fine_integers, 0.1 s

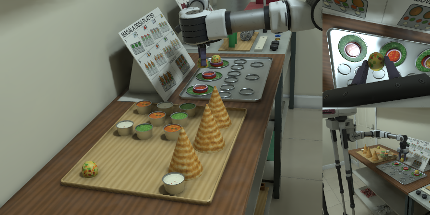R 678 -301 95, 0 0 -100, 38 -92 0, 41. Base. Camera 267 1252 631, 33 -85 -41, -94 -32 -10
67806,-30100,9502,-30788,-6122,-1,4137,0,0,0

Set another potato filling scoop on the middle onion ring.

67319,-34492,8619,-30818,-6114,-41,3941,-13,11,1
